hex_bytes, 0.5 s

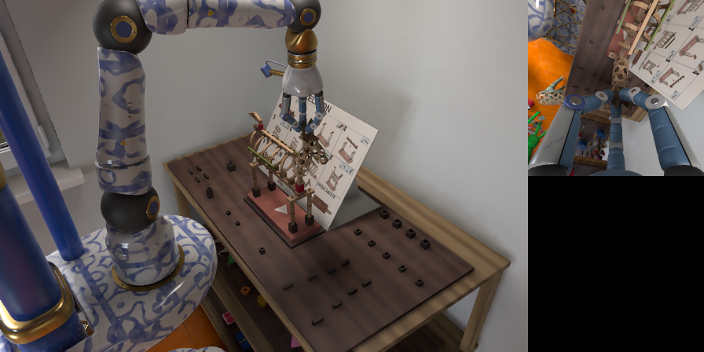R 61 456 848, 1 100 7, 89 -4 45, 9, tips 0 -12 145, 12 6 146, -11 7 146. Base. Camera 833, -3 57 82, 100 6 0

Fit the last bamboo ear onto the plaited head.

7FD7FC826800800800FFF8008347F37BD7F37E28457E17DA800800800
